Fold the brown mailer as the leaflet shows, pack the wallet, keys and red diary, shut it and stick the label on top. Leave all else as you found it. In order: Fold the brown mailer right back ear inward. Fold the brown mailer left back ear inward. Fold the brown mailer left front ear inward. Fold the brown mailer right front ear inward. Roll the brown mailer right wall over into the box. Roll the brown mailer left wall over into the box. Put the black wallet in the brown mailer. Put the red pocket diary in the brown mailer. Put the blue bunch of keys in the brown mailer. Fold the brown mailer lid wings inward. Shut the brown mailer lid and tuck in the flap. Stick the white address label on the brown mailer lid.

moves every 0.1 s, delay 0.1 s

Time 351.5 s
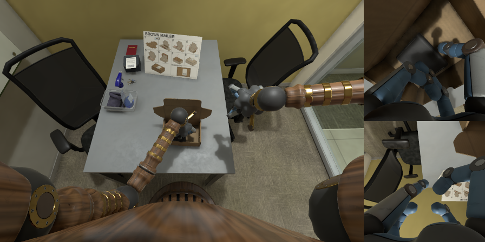C562 R573661363502585553433462564015t500500679i534500632m500534632r466500633e660555297 L500731356501599514600500493107t500552679i474500613m500426679r514500654e446668256 E501562

L498460487
L498461478
L497464469
L497467462
L497469459e509499471
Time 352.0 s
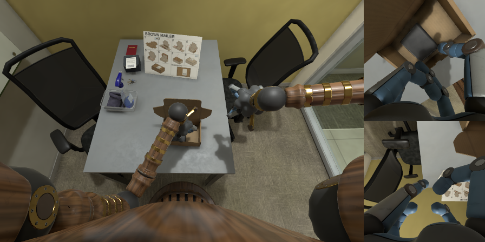C562 R573661363502585553433462564015t500500679i534500632m500534632r466500633e660555297 L499710347502599515600499493107t500552679i474500613m500426679r514500654e447668250 E501562

L497471462e509498473
L497482476
hold
hold
L499500500
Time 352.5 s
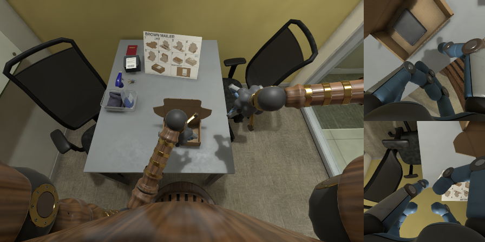C562 R573661364502585553433462564015t500500679i534500632m500534632r466500633e660555298 L498698333501599514600500493107t500552679i474500613m500426679r514500654e450668238 E501562

Rt500499501i500500501m500500501
Rt500483507i504500514m500504514r496500513
Rt500448512i524500537m500524537r476500536
Rt500421507i555500544m500555544r445500544
Rt500415494i568500529m500567529r432500530
